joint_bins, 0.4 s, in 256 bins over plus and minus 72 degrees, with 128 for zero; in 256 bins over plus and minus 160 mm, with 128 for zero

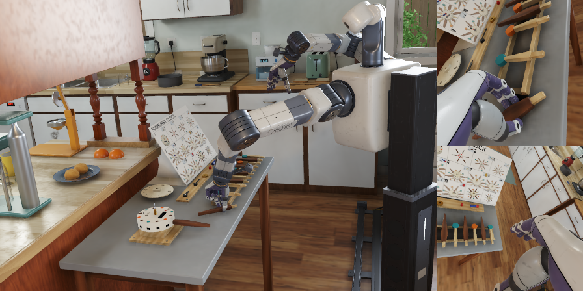R joints 109 20 -83 107 -106 95 -94, 501 12 1190, 0 0 -100, 100 0 0, 96, tips 15 -12 123, 21 106 124, 4 106 125, -13 107 122, -28 104 102. L joints 42 89 -83 111 49 -17 31, 410 416 815, 0 -1 -100, -95 30 0, 22, tips 15 -28 125, 24 -65 126, 7 -65 126, -10 -40 66, -21 -39 59. Torso joints 728. Base. Camera -962 1391 1593, 78 -55 -30, -60 -80 -8

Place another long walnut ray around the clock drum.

128 128 128 128 128 128 128 255 128 128 128 128 128 128 128 128 128 128 128 128 128 128 128 128 128 128 129 128 128 128 14 130 116 123 127 134 126 127 134 125 128 128 126 128 128 126 128 128 128 128
